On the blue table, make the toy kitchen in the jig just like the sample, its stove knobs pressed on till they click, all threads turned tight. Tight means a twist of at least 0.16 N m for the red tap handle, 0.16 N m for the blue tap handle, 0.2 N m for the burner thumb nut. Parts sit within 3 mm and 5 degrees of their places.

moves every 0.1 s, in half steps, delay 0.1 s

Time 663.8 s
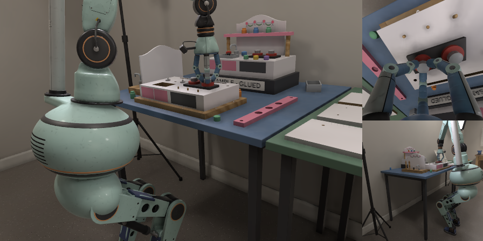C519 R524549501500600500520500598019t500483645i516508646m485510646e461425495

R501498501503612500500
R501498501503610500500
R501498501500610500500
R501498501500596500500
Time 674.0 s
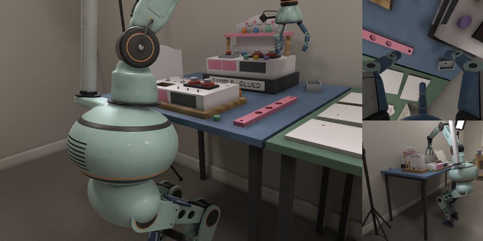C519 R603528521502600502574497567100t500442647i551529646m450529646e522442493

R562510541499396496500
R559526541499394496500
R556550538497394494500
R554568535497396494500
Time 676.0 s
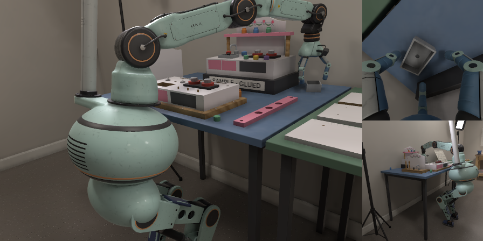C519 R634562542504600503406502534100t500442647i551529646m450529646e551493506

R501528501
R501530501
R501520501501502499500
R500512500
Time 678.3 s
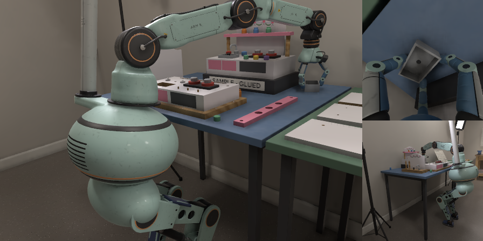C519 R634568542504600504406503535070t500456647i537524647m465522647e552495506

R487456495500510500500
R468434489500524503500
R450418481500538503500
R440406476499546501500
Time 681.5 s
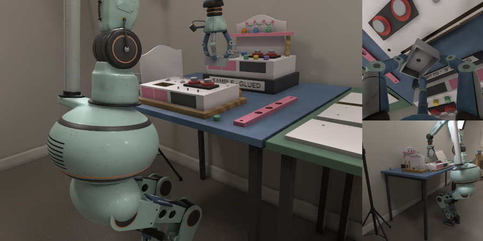C519 R534532533502600497529502596068t500456647i536525647m467520646e474425490

B477532501
B480529501
B482526500
B486520500
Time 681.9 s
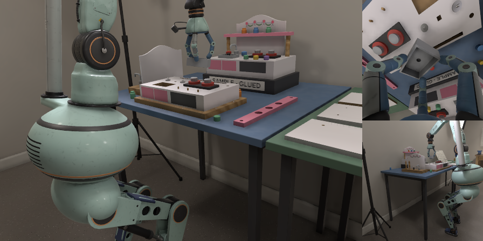C519 R517532536502600497529502596068t500456647i536525647m467520646e457425493

B489515500
B494509500
hold
hold
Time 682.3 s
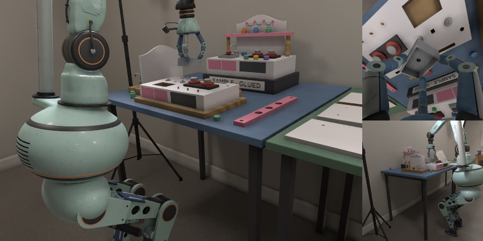C519 R510532537502600497529502596068t500456647i536525647m467520646e448425494

hold
hold
hold
R480508496500510500500
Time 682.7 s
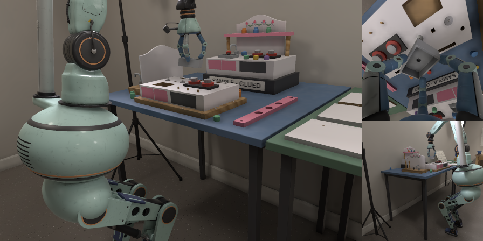C519 R510532537502600497529502596068t500456647i536525647m467520646e449425494

R457516491500522500500
R430526485499538499500
R414532483499548499500
R414532483499548499500
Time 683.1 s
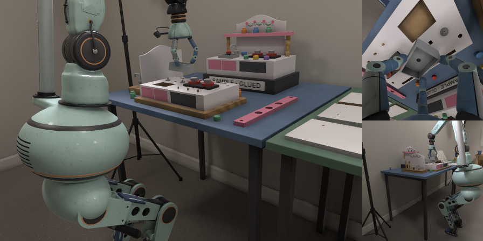C519 R499537535502600496548502588068t500456647i536525647m467520646e444424492

R421530485499544499500
R445526490500530500500
R466524493499518501500
R485520495500508503500
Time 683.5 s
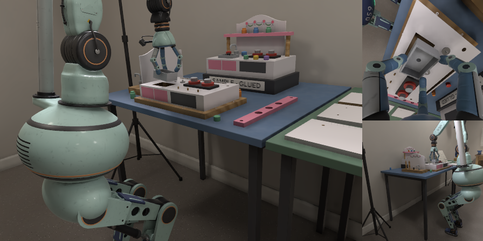C519 R484543532503600495570502571068t500456647i536525647m467520646e439422487

R496516498
R500510500
R500506500
R500504500
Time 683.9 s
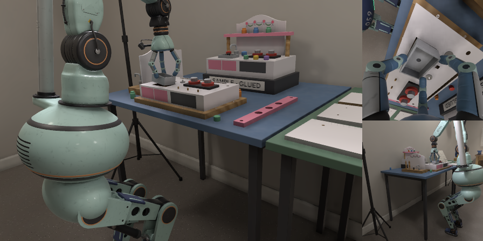C519 R483546532502600495572502569068t500456647i536525647m467520646e440423489

hold
hold
R500500500
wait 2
R500500500499500496500
R500500500498498491500
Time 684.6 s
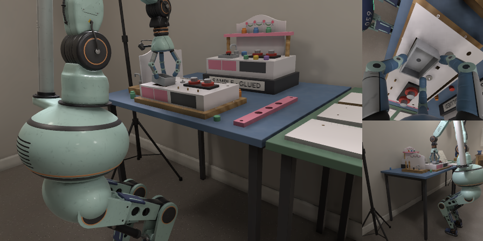C519 R483547532502600495572503570068t500456647i536525647m467520646e441423489

R499498501498498491500
R500498500496498493500
R500500500496498493500
R500500500496498493500
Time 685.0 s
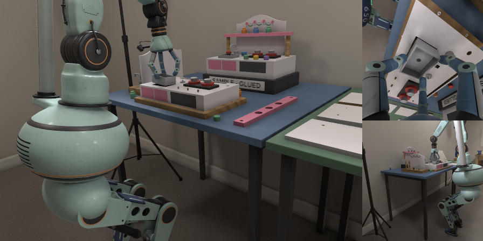C519 R483547532508599493571500571068t500456647i536525647m467520646e440422488

R500498500496498493500
R500498500497498494500
R500500500499498496500
hold
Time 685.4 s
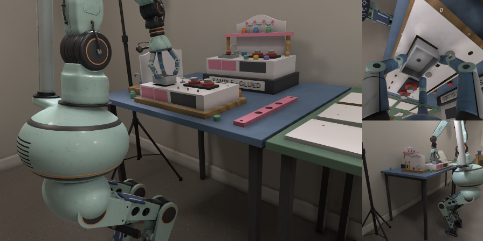C519 R484546532513599490570498572068t500456647i536525647m467520646e440422488

hold
hold
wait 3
R499500499501500504500
R497502500502500511500
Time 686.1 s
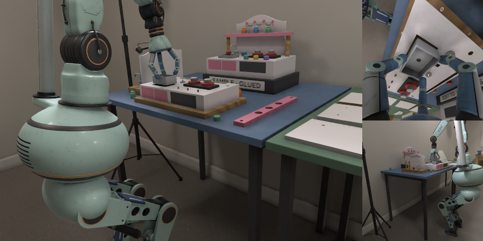C519 R484547532514599490569498572068t500456647i536525647m467520646e440422488

R500502500502500511500
R500504500
R500506500
R500506500
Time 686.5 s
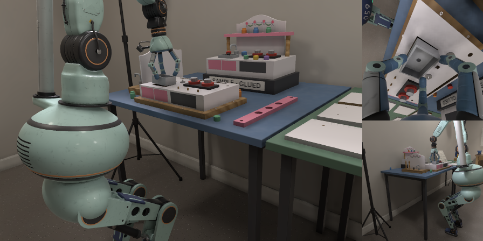C519 R483547532507599492569501572068t500456647i536525647m467520646e441423489

hold
R503502500
R503502500
R503502500
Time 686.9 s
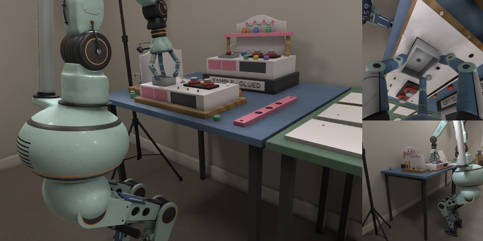C519 R483548532508599492569501572068t500456647i536525647m467520646e441423490

R500500500
R501500501
hold
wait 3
R503494500502500496500
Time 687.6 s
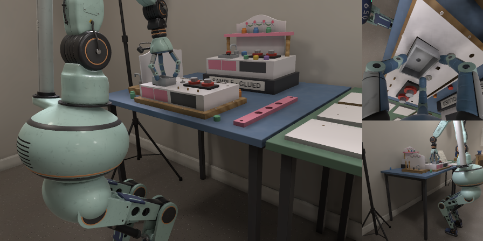C519 R483548532507599491569501572068t500456647i536525647m467520646e441423490

R503490500
R500490500500500494500
R499494501502498493500t500499501
R497496503503498492500t500498501
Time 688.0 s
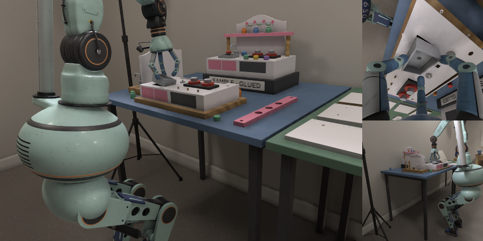C519 R484547531510599492569499572064t500458646i537526647m469513645e440422488

Rt500497501
R497500500500500497500t500501500
R499500499t500504499
Rt500507498
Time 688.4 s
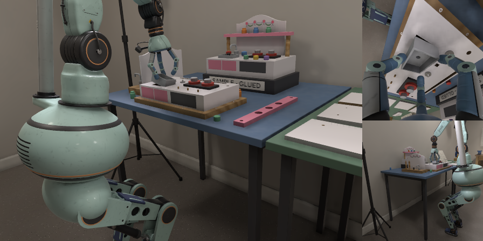C519 R483546532514599493569495572065t500454648i536523647m469512645e439422487

hold
Rt500502500
Rt500503500
R500500500500498500500t500504500
R500500500t500506500
Rt500507499
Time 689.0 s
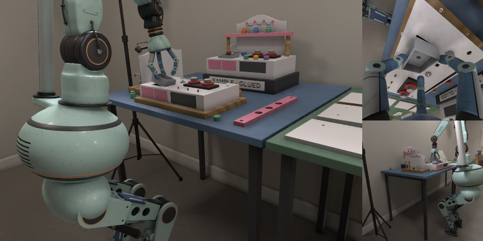C519 R483546532514599493569495573065t500455647i536524647m469512645e439422486

Rt500508499
hold
R500494500500500497500
R499488501499500493500
R499490501498500491500
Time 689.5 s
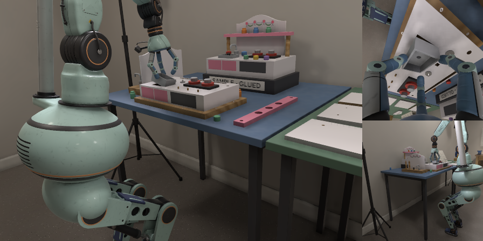C519 R483545532516598492569494572064t500457647i536524647m469512645e438422486

R497496503498502491500
R497498503499502490500
R497498500499500490500
R497498500498500491500
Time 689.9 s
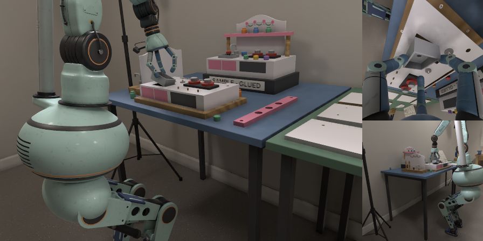C519 R483544532523597491569491572064t500458647i537524647m469512645e438422484

R497500500498502491500
R496500501499502490500
R496500501499500490500
R497498500499500493500
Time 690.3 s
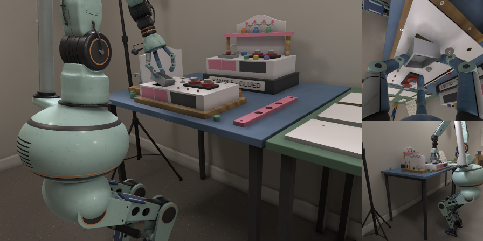C519 R482544532530595489569487571063t500458647i537524647m469512645e438422484

R499498501499502493500
R499500501499502490500
R497500500499502490500
R496500501498500491500
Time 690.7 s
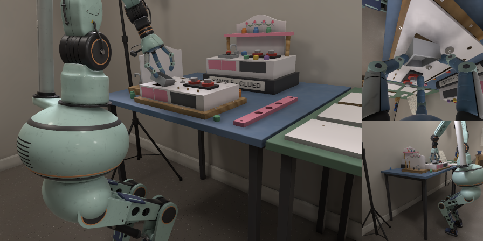C519 R482544532536593488569483571063t500459647i537524647m469512645e438422484

R497500503499500493500
hold
R500500500500500497500
hold
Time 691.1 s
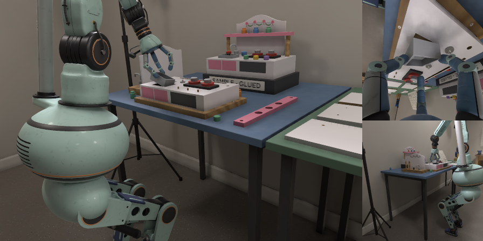C519 R481544532539591487568481571063t500459647i537524647m469512645e438422485

R500500500500500500500
hold
hold
hold
R501500501501500501500
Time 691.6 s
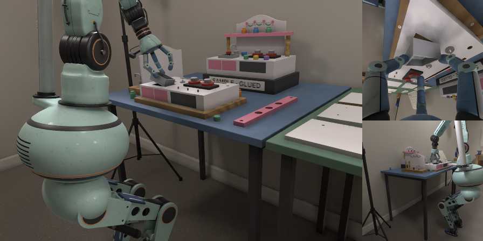C519 R481544532540591486568481571063t500459647i537524647m469512645e438422485

hold
R501502499501502504500
R503502500502502509500
R504502499504502510500
